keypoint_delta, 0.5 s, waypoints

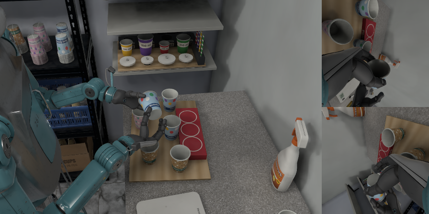R -11 678 705, 35 -43 83, 54 82 19, 69, tips 15 4 125, 21 89 126, 4 88 125. L -39 678 787, 76 -39 -52, -55 -82 -19, 58, tips 15 -10 124, 21 -82 125, 4 -82 126. Base. Camera 1812, 0 67 74, 100 -1 0

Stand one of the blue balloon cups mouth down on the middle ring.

R492500526510517503488483496t500511500i500489500m500489500 L500500501508513501491487495t500495500i500502500m500500500 B501501500
